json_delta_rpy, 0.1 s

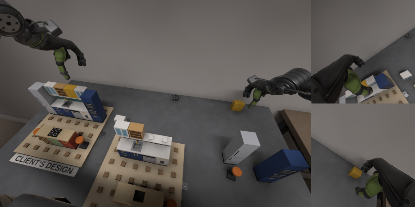R 626 -317 118, 1 1 -100, 100 -1 1, 56, tips 15 11 124, 24 82 125, 7 82 126, -10 40 66, -21 39 60. L 461 398 296, 0 -1 -100, -100 -2 0, 74, tips 15 -2 124, 24 -91 126, 7 -91 126, -10 -40 66, -21 -39 60. Base. Head 12 47. Camera 101 17 575, 66 14 -73, 21 -98 0

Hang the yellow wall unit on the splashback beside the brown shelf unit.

{"right": {"position": {"x": 6.3, "y": 0.4, "z": -1.0}}}
